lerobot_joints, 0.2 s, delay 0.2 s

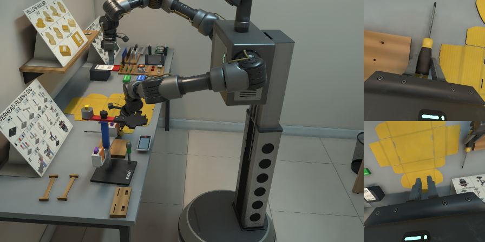R joints 118 27 -130 73 -72 31 140, 619 -341 297, 0 1 -100, 13 99 0, 15. L joints 76 -8 -110 64 -51 -29 142, 612 -75 33, 48 -13 -87, -27 -96 0, 33. Torso joints 771. Base. Camera 519 1489 1002, -13 -85 -50, -99 13 4
{"right_j1.pos": 117.7, "right_j2.pos": 27.5, "right_j3.pos": -129.9, "right_j4.pos": 73.5, "right_j5.pos": -71.6, "right_j6.pos": 30.9, "right_j7.pos": 139.8, "right_grip.pos": 14, "left_j1.pos": 76.1, "left_j2.pos": -8.1, "left_j3.pos": -109.7, "left_j4.pos": 63.8, "left_j5.pos": -50.5, "left_j6.pos": -29.3, "left_j7.pos": 142.3, "left_grip.pos": 30, "t1.pos": 770.6, "forward.pos": 0.0, "left.pos": 0.0, "turn_left.pos": 0.0}

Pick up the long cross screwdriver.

{"right_j1.pos": 117.6, "right_j2.pos": 27.6, "right_j3.pos": -129.8, "right_j4.pos": 73.6, "right_j5.pos": -71.5, "right_j6.pos": 30.7, "right_j7.pos": 139.9, "right_grip.pos": 14, "left_j1.pos": 88.7, "left_j2.pos": -0.8, "left_j3.pos": -108.9, "left_j4.pos": 70.8, "left_j5.pos": -56.1, "left_j6.pos": -4.0, "left_j7.pos": 119.5, "left_grip.pos": 0, "t1.pos": 771.8, "forward.pos": 0.0, "left.pos": 0.0, "turn_left.pos": 0.0}
